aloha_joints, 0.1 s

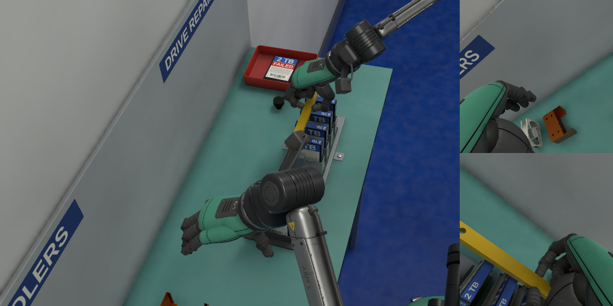R joints -40 116 52 123 71 -62 63, 505 -224 139, 0 -1 -100, 100 -2 0, 6, tips 18 32 107, 18 60 108, 6 45 63, -10 42 56, -22 42 51. L joints 92 53 -51 110 68 -99 46, 523 211 273, 0 0 -100, -100 0 0, 96, tips 15 12 123, 21 -106 124, 4 -106 125, -13 -107 122, -28 -104 102. Torso joints 222. Camera 304 638 1044, 27 -59 -76, -94 -32 -9
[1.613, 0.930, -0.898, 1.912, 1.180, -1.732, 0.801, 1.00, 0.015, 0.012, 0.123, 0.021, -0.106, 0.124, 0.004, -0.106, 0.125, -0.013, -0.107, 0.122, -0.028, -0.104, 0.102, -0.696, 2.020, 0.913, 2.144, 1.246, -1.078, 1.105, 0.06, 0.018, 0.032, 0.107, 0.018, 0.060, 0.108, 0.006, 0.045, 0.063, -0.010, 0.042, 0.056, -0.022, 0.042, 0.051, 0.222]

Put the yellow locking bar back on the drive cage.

[1.615, 0.929, -0.897, 1.911, 1.179, -1.733, 0.800, 1.00, 0.015, 0.012, 0.123, 0.021, -0.106, 0.124, 0.004, -0.106, 0.125, -0.013, -0.107, 0.122, -0.028, -0.104, 0.102, -0.702, 1.979, 0.931, 2.183, 1.237, -1.108, 1.101, 0.00, 0.019, 0.041, 0.102, 0.020, 0.050, 0.102, 0.006, 0.045, 0.063, -0.010, 0.042, 0.056, -0.021, 0.041, 0.052, 0.222]
